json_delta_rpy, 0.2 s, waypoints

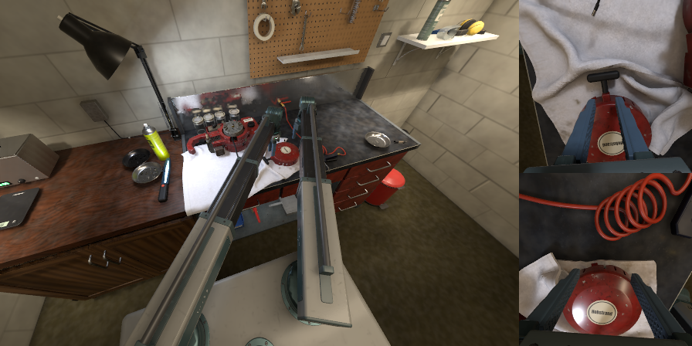R 732 -506 86, 0 0 -100, -98 -20 0, 80. L 699 -322 87, 1 0 -100, 100 9 1, 30. Camera 35 -27 782, 60 -20 -77, -32 -95 0

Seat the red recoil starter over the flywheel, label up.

{"right": {"position": {"x": -0.1, "y": -0.2, "z": -8.9}}, "left": {"position": {"x": 0.2, "y": 0.4, "z": -8.9}}}
